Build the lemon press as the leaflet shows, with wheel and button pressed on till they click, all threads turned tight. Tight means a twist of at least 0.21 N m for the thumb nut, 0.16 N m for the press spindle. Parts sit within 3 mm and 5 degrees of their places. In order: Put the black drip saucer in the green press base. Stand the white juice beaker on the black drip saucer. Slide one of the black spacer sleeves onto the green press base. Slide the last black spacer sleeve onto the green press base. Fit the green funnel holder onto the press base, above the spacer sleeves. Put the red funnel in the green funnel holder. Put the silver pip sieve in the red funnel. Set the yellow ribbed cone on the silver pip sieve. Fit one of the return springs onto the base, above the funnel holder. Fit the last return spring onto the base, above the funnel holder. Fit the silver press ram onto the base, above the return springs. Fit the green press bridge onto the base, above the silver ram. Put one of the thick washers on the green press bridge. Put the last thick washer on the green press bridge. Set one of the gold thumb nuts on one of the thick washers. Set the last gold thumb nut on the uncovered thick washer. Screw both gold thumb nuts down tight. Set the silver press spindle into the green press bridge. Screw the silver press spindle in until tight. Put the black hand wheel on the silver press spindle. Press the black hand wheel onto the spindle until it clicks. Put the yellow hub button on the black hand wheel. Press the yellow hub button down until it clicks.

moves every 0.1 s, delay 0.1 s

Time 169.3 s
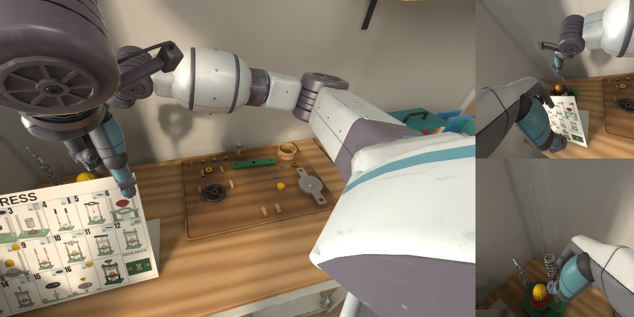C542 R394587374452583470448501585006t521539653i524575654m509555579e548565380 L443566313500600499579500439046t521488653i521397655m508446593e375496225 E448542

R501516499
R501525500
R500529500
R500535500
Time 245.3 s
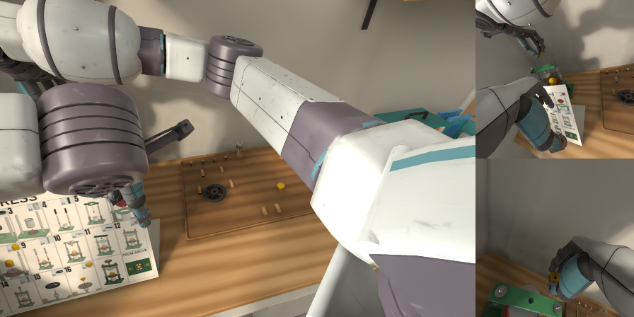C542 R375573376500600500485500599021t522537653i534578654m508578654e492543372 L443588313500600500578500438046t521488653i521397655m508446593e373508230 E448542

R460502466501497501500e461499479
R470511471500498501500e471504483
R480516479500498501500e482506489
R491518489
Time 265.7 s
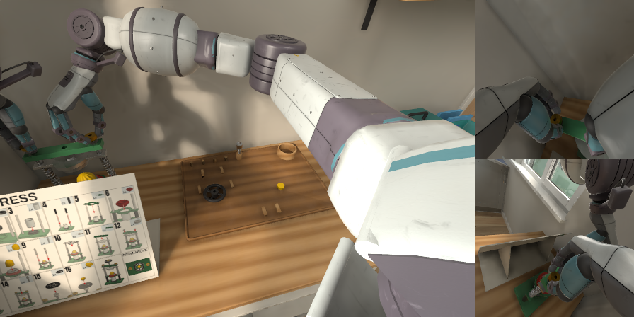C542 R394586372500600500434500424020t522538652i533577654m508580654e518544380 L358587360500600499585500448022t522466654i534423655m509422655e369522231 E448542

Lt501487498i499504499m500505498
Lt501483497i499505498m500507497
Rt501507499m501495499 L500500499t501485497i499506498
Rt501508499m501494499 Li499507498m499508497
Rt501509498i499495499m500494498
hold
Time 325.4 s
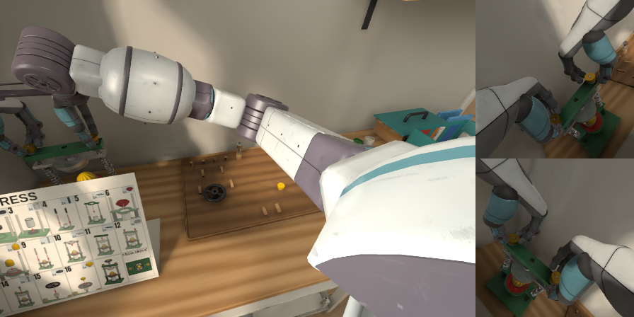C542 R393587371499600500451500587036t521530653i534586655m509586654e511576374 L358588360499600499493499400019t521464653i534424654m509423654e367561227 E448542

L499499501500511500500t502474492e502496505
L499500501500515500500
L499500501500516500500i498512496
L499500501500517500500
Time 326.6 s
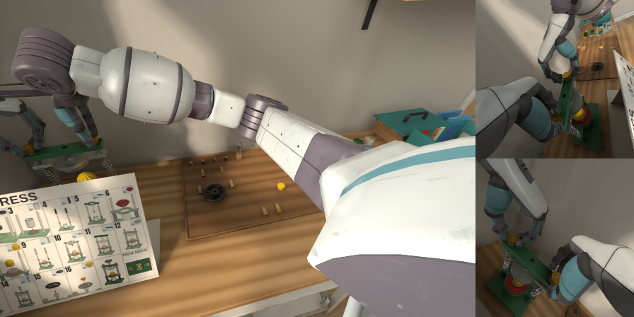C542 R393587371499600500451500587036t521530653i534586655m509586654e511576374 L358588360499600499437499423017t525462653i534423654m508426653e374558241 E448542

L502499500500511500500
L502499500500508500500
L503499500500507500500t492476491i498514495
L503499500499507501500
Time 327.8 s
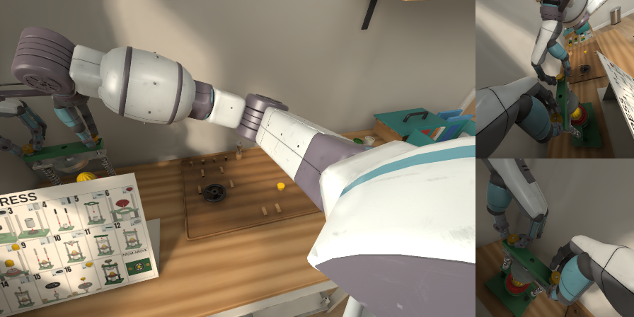C542 R393587371499600499451500587036t521530653i534586655m509586654e511576374 L357588360500600500425499434017t523462653i534423654m508426653e377555246 E448542

R506478503500499500500 Lt500500499
R515478506500497500500 L501498500t499500500m500499500
R529483513500495500500 L501491500t499500500i500499500m500499500
R541491520500493500500t501497501i500503500m500503500e547494511 L502482500t499503500i500497500m500496500
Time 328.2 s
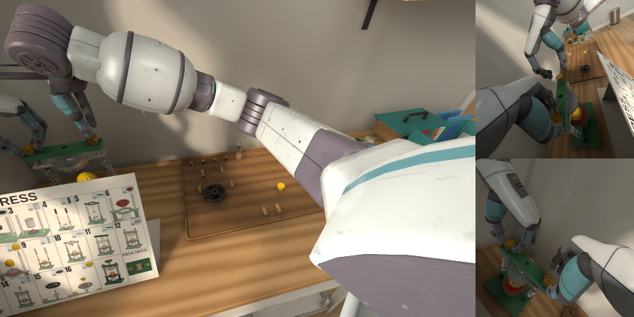C542 R396579372499600500449500586036t521530653i534586655m509586654e512573375 L358588360500600500425500434021t524465653i534421655m508425653e378555247 E448542

R551501525500491500500e563496510 L505474499t499506500i500493500m501490500
R556509529500488500500e573498506 L510471496t499505500m501491501
R556515530499487500500t500499500e578497501 L521472492t499503500m501494501
R555519530499486500500e578494496 L533477487500499500500t499501500i499499500
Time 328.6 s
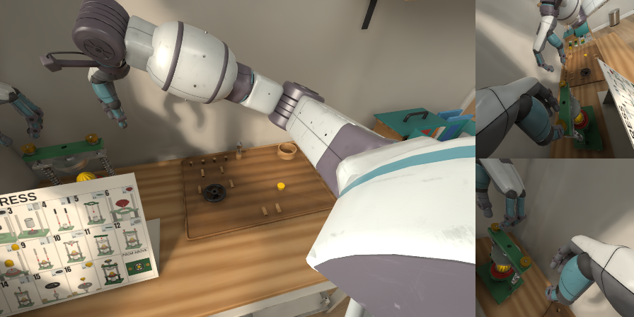C542 R416578383499600500437499578041t521527654i534589655m509589655e537571379 L360578360499600500425499434033t523469653i534415655m509416654e377551246 E448542

R554521530500485500500e577489492 L545484482500498500500
R553523530500484500500e574484488 L553490478500497499500
R552524530499484500500e569479485 L558497477499496499500
R552524531499484500500 L559501478499496499500
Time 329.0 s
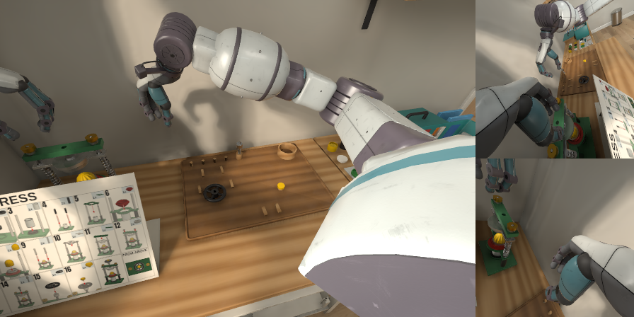C542 R440587396500600501421500562042t521527653i534589655m509589655e571566376 L378570353498600500427499432036t522470653i533414655m509414654e370556235 E448542

R552526531500484500500 L559507478500496498500e493518479
R552527531500485500500 L558509478500495498500e494516481
R551527531500485500500 L557512479500495498500e496516485
R551528531499486500500 L557515479499495498500
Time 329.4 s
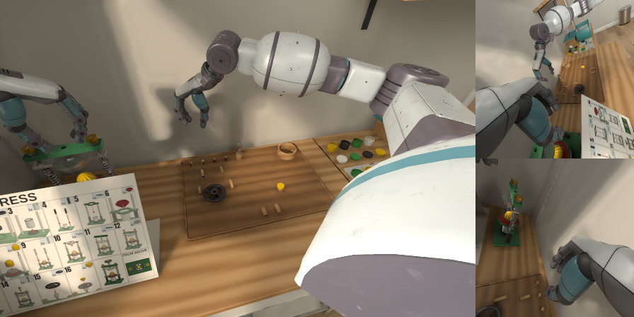C542 R462598409500600501409500541042t521527653i534589655m509589655e595555368 L403572343498600500432499427036t522470653i533414655m509414654e367563226 E448542

R550528531499487500500 L558517480499495498500
R549530530500489500500 L557518481500495499500
R544532527500491500500 L556521482500494499500
R538532523500492500500 L555523482500494499500
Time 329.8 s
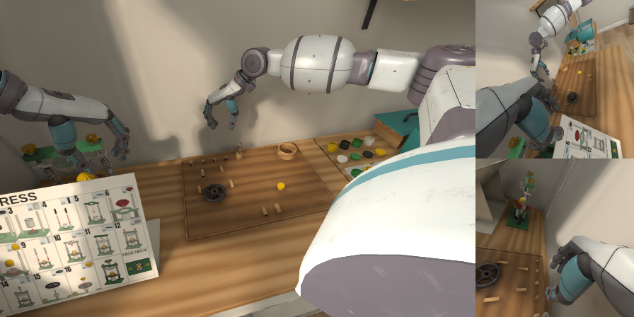C542 R484610422500600500402500522042t521527653i534589655m509589655e607544362 L428578334499600500438499422036t522470653i533414655m509414654e367569222 E448542

R528532517 L554524483500495499500e506514504
R518529511500498499500 L554526483500496499500e508514507
R508524505 L553527484500496499500
R502518501 L552530486500496499500
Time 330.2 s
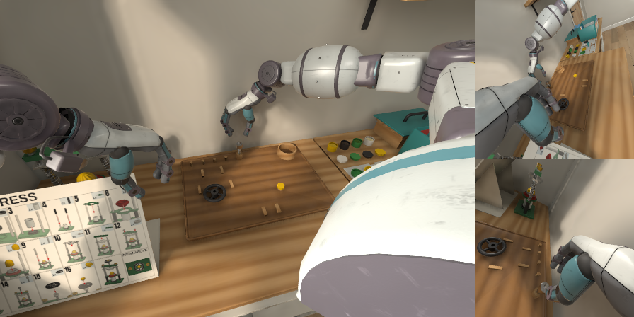C542 R496624430500600500401500514042t521527653i534589655m509589655e608542361 L452589327499600500444500417036t522470653i533414655m509414654e369576224 E448542

R500509500 L550530488500496500500
L548530489500496500500
L541526491
R500500500 L534522493500498499500
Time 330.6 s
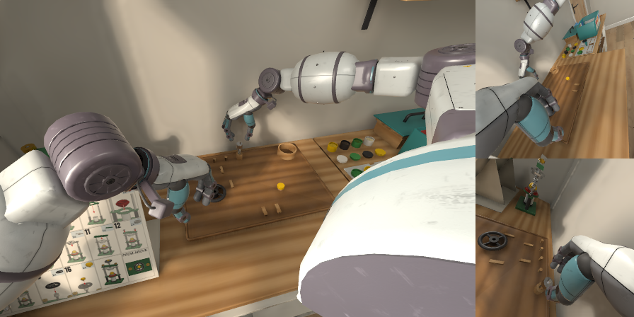C542 R497628430501600500401500514042t521527653i534589655m509589655e607544362 L474602321499600500450499413036t522470653i533414655m509414654e376585231 E448542

L526517495
L519513496
L510507498500500500500
hold
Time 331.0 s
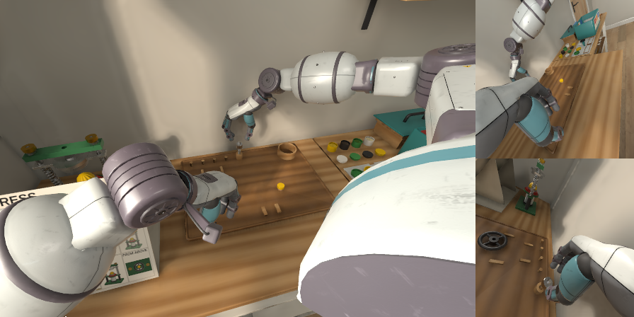C542 R497628430501600500401501514042t521527653i534589655m509589655e607544362 L486610319500600500452500412036t522470653i533414655m509414654e382591236 E448542

hold
hold
L500500500
hold
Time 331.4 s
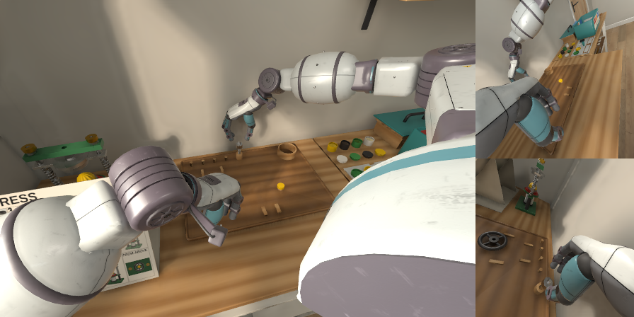C542 R497628430501600500401501514042t521527653i534589655m509589655e607544362 L487610319500600500452500412036t522470653i533414655m509414654e382592236 E448542

hold
R500501500
R500508500
R500515500
R499519500
R499518500t500503500i500498500m500498500
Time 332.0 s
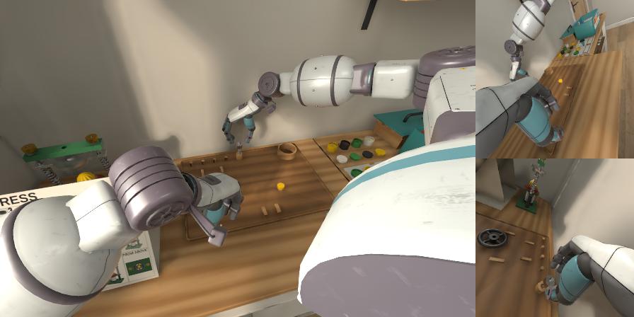C542 R497633430501600500401501514042t521527653i534589655m509589655e607545362 L487610319500600500452500412036t522470653i533414655m509414654e382592236 E448542

R499515499501500501500t500506500i500495500m500495500
R500511500t500509500i500492500m500492500
Rt500510500i500490500m500490500
R500502500t500510500i500489500m500489500
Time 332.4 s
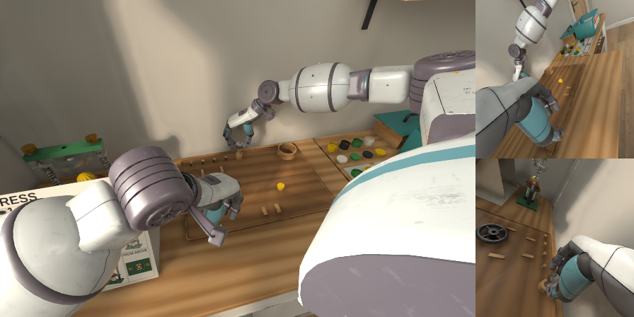C542 R497639430500600501401500514028t521534653i534583655m509583655e606548363 L487610319500600500452500412036t522470653i533414655m509414654e382592236 E448542

R500500500t500502499i500499499m500499499
Rt500506498i499500499m500499498
Rt501512496i499498498m500497497
hold
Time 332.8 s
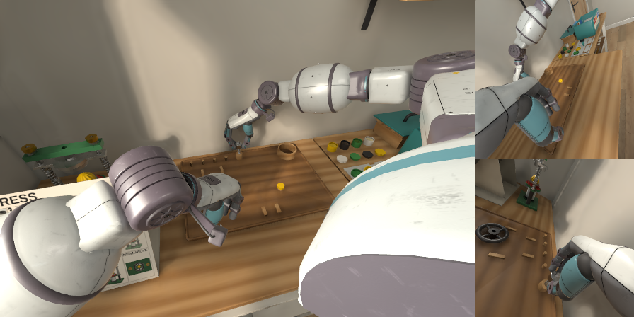C542 R497639430500600501401500514021t522538653i533579654m509580654e606548363 L487610319500600500452500412036t522470653i533414655m509414654e382592236 E448542

Rt501511497i500494499m499493498
hold
hold
Rm500494498
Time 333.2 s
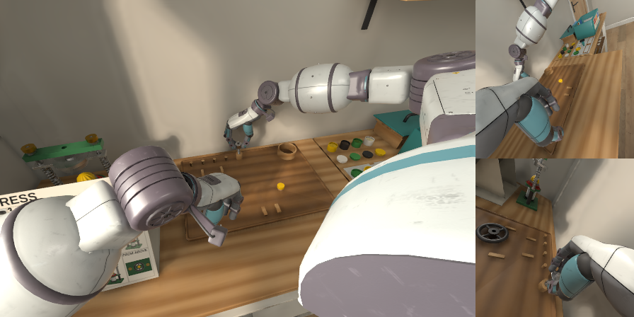C542 R497639430500600501401500514019t522539653i534578654m508579654e606548363 L487610319500600500452500412036t522470653i533414655m509414654e382592236 E448542

R500495500 L496497500500498500500
R500488500 L488491501500496500500
R500478500 L481484501500493500500
R499469499 L476480501500490500500e489485494
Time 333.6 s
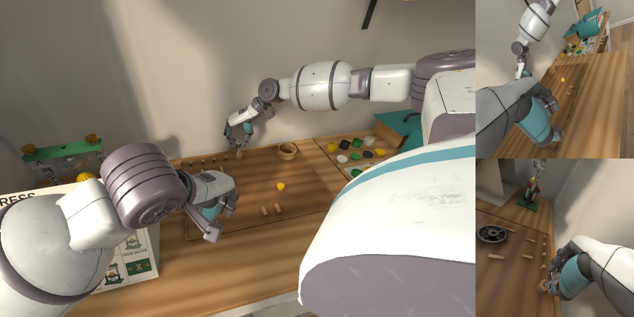C542 R497636430500600501401500514019t522539653i534578654m509579654e606547362 L483608319500600500456500410036t522470653i533414655m509414654e381591235 E448542

R493462497 L473477500500487500500
R483459493 L471475500500483500500
R471457488500498500500 L469477498500481500500
R461457484500495500500 L467479495500481501500
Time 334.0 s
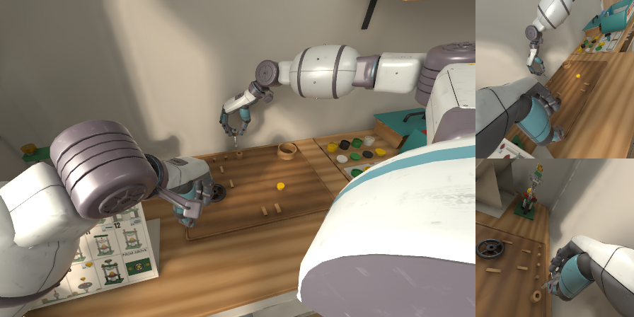C542 R492619428500600501401499514019t522539653i534578654m509579654e607543362 L471598319501600500476500403036t522470653i533414655m509414654e377585232 E448542

R455458482500493500500 L465483493500481501500
R453459481499491500500e472526515 L464487492500481501500
R452461479499488500500 L465490492500483501500
R450462478500487500500 L467492492500486501500
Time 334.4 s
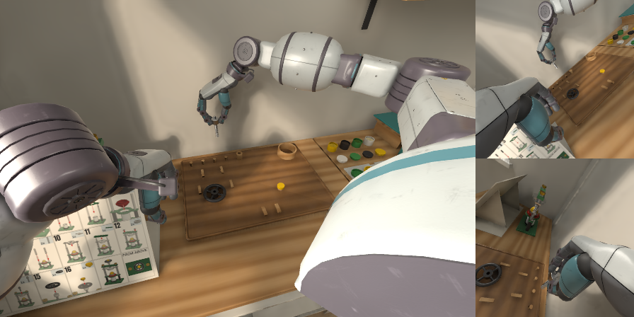C542 R473601420499600501400499502019t522539653i534578654m509579654e599552366 L456591316500600500505500400036t522470653i533414655m509414654e372580226 E448542

R450466477500486501500 L470494492500489500500
R449467476500485501500 L475495494500492500500
R449468475500485501500e444515516 L483497496499495501500
R449469475499485500500e439508515
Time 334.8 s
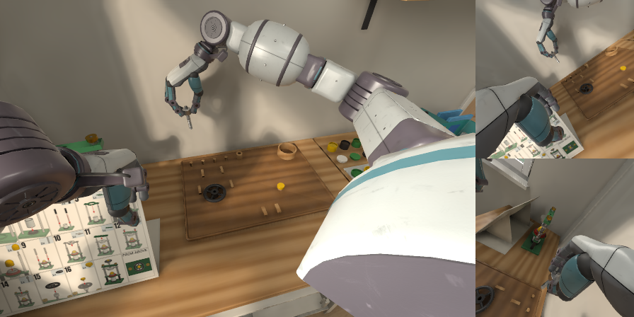C542 R451586409498600501402498480019t522539653i534578654m509579654e578563374 L444588313500600500520500402036t522470653i533414655m509414654e368579218 E448542

R449470475499484500500e437505512 L499500500500500500500
R448472473500484501500
R447473471500485501500
R447475470500485501500
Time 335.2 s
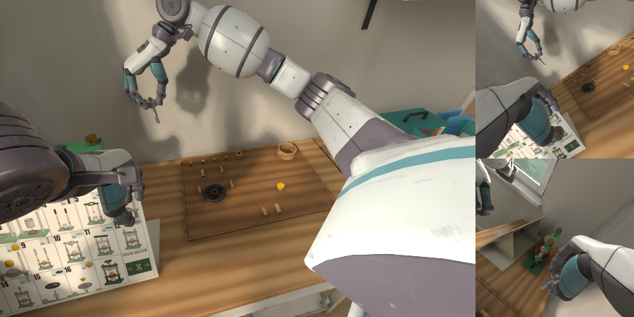C542 R428573398497600499409497458019t522539653i534578654m509579654e551566379 L443588313500600500520500402036t522470653i533414655m509414654e368578217 E448542

R447478469500486501500
R447480468500487500500e440490496
R447483467500489500500e441489493
R447486466500490501500e443490490
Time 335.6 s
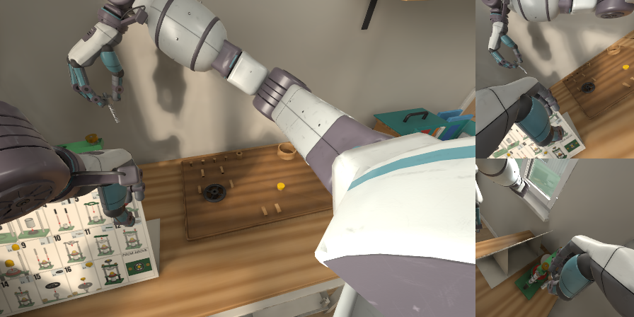C542 R405564384497600498420497440019t522539653i534578654m509579654e523563379 L443588313500600500520500402036t522470653i533414655m509414654e368578217 E448542

R448493467500492501500e448492488
R451499469e455494487
R459506475500499501500e466499488
R470513483
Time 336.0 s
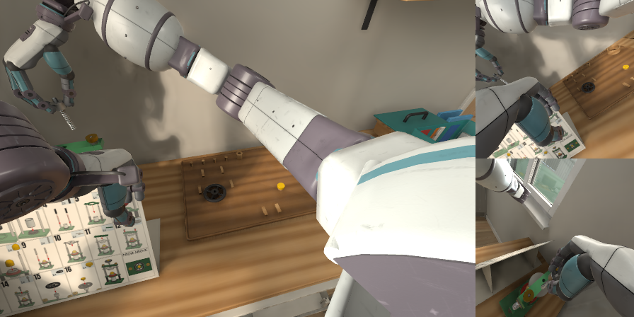C542 R383562370498600498426497433019t522539653i534578654m509579654e500560374 L443588313500600500520500402036t522470653i533414655m509414654e368578218 E448542

R482518491t500510497
R493518497
R499512500
R501505501
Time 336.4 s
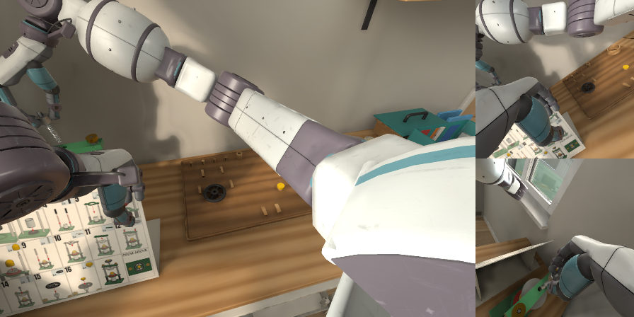C542 R376569367497600498426496433019t522539653i534578654m509579654e493562371 L443588313500600500520500402036t522470653i533414655m509414654e368578217 E448542

hold
hold
hold
hold
R501501499 L500500500
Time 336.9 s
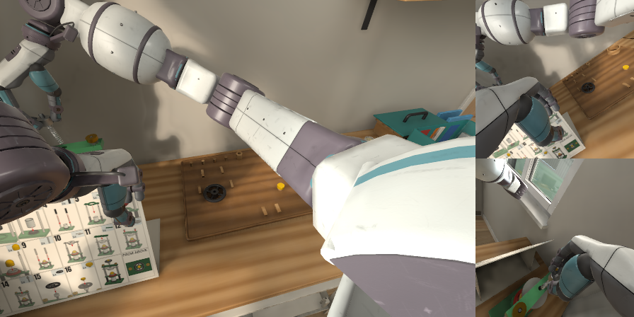C542 R376570367497600498426496433019t522539653i534577654m509579654e494563371 L443588313500600500520500402036t522470653i533414655m509414654e368578217 E448542

R501502499
hold
R500501499
R500504499
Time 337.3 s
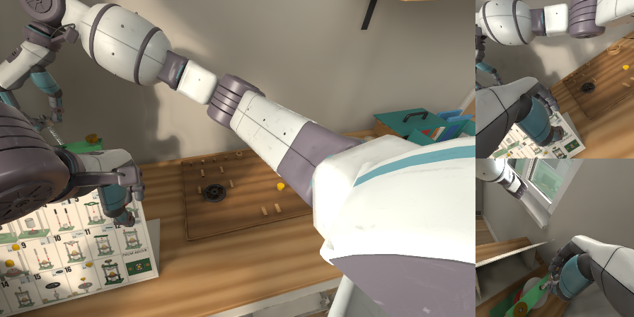C542 R376571367497600498426496433019t522539653i534577654m509579654e494564371 L443588313500600500520500402036t522470653i533414655m509414654e368578217 E448542

R500508500
R500509500
R500508500
R500504500
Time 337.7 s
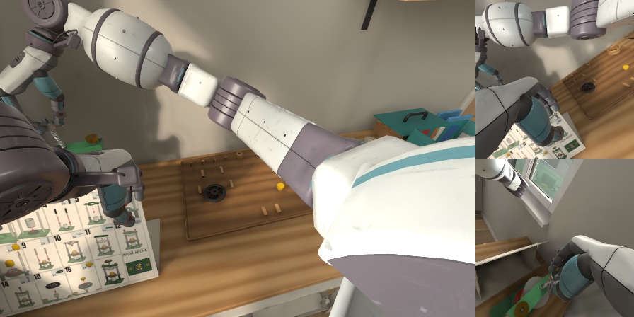C542 R376573366497600498426496433019t522539653i534577654m509579654e495566371 L443588313500600500520500402036t522470653i533414655m509414654e368578217 E448542

hold
hold
Re502497502
Re506488505
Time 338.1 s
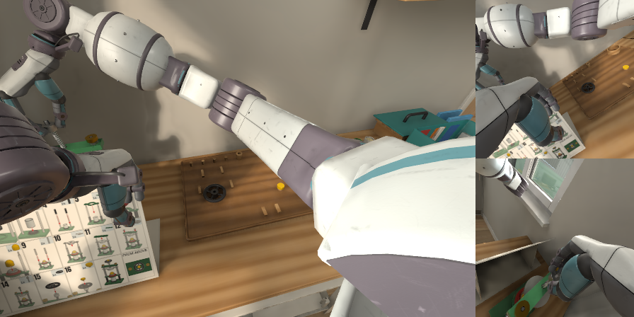C542 R376575367496600498426496433019t521538653i534577654m509578654e495566371 L443588313500600500520500402036t522470653i533414655m509414654e368578217 E448542

Re510479508
Re512473509
Re511474508
R500501500500500500500e510474506
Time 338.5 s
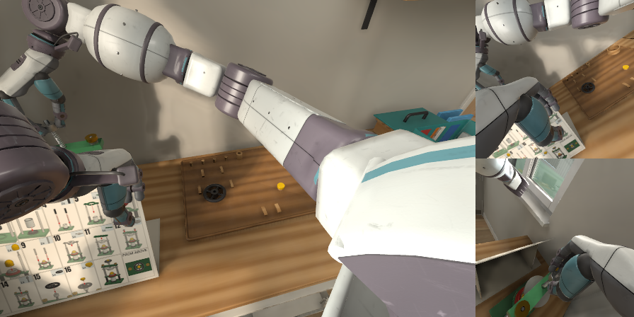C542 R376574366497600498426496433019t521538653i534577654m509578654e498558374 L443588313500600500520500402036t522470653i533414655m509414654e368578217 E448542

Re509474505
Re508474504
Re507476503
Re506474502
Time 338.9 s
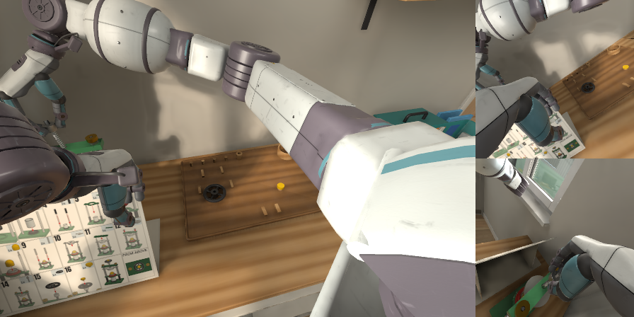C542 R376575367497600498426496433019t521538653i534577654m509578654e502547376 L443588313500600500520500402036t522470653i533414655m509414654e367579217 E448542

Re506473501
Re505473500
Re503475500
Re503475499 Le498498501
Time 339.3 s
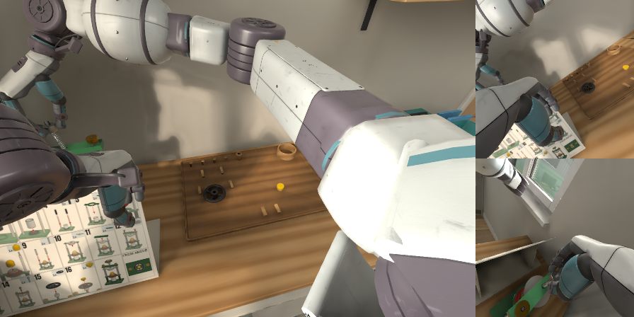C542 R376575367497600498426496433019t521538653i534577654m509578654e504536377 L443589313500600500520500402036t522470653i533414655m509414654e367579217 E448542

Re503479498
hold
hold
R500501500
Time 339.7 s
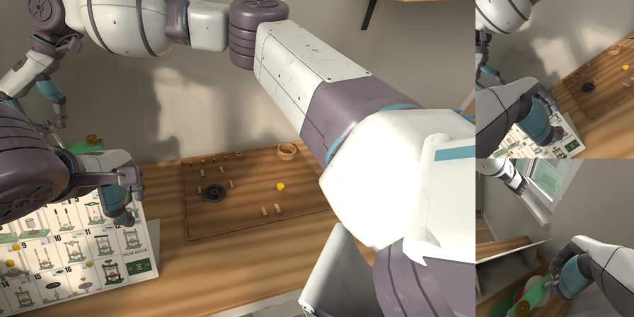C542 R376575367496600498426496433019t521538653i534577654m509579654e505527376 L443589313500600500520500402036t522470653i533414655m509414654e367578217 E448542

hold
hold
R500500499500516499500t502517496i498493498m500492497
R500500499499533499500t502521494i498491497m500490496
R500500499499538500500t502522493i498490496m500489496e526475503
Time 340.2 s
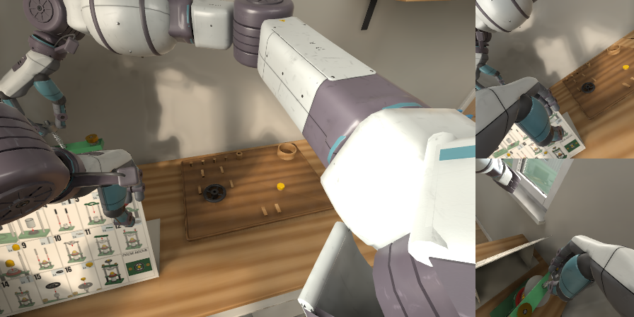C542 R376575366497600498416497446019t521539653i534576654m509578654e507526376 L443589313500600500520500402036t522470653i533414655m509414654e367578217 E448542

R500500499499535500500
R499499498499532500500i498490497e514469496
R499499498499531500500
R499499498499531500500e502465490
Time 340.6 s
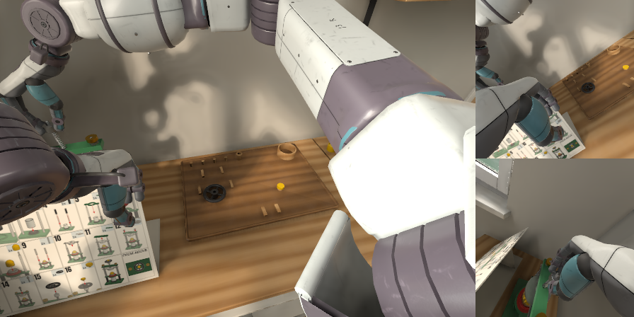C542 R376575366497600498400497494018t521539653i533576654m509579654e516514376 L443589313500600500520500402036t522470653i533414655m509414654e367578217 E448542

R499499498499531500500
R499499498500531499500e493484493
R499499497500533499500e488499497
R498500497499536499500
